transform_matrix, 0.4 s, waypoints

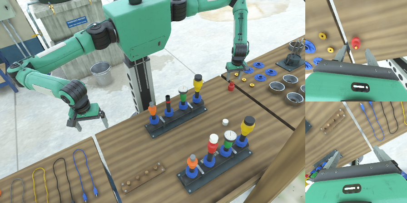R 490 -461 322, 1 1 -100, -41 -91 -1, 108. L 424 444 102, 0 0 -100, -41 -91 0, 61. Base. Camera 1093 -414 983, -64 26 -72, 48 87 -11
right matrix: 0.910 -0.415 0.006 0.490 -0.415 -0.910 0.007 -0.461 0.002 -0.008 -1.000 0.322; gripper: 0.108
left matrix: 0.911 -0.412 0.004 0.424 -0.412 -0.911 -0.002 0.444 0.004 0.000 -1.000 0.102; gripper: 0.061
base: 0.000 0.000 0.000

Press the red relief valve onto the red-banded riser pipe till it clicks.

right matrix: 0.910 -0.415 0.006 0.490 -0.415 -0.910 0.007 -0.461 0.002 -0.009 -1.000 0.322
left matrix: 0.911 -0.412 0.004 0.423 -0.412 -0.911 -0.001 0.444 0.004 -0.001 -1.000 0.086
